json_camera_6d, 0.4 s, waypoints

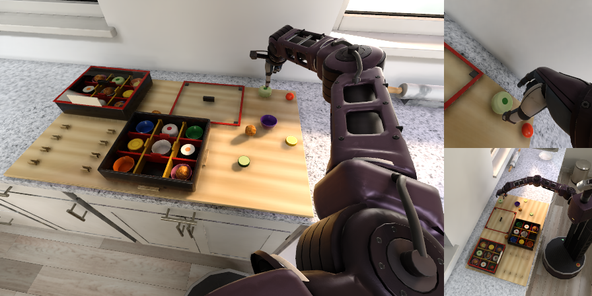R 172 -263 744, 1 62 79, 14 -78 61, 41, tips 13 3 105, 13 75 105, 6 37 62, -8 34 56, -18 32 50. Base. Camera 1419, 0 -62 -79
{"arm": {"position": [0.172, -0.263, 0.744], "rotation": [-0.990, -0.109, 0.094, 0.144, -0.778, 0.611], "gripper": 0.041, "thumb": [0.013, 0.003, 0.105], "index": [0.013, 0.075, 0.105], "middle": [0.006, 0.037, 0.062], "ring": [-0.008, 0.034, 0.056], "little": [-0.018, 0.032, 0.050]}, "base": [0.000, 0.000, 0.000]}

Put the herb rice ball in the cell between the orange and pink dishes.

{"arm": {"position": [0.172, -0.235, 0.783], "rotation": [-0.988, -0.120, 0.093, 0.152, -0.775, 0.613], "gripper": 0.041, "thumb": [0.013, 0.003, 0.104], "index": [0.013, 0.075, 0.105], "middle": [0.006, 0.037, 0.061], "ring": [-0.008, 0.034, 0.056], "little": [-0.018, 0.032, 0.050]}, "base": [0.000, 0.000, 0.000]}
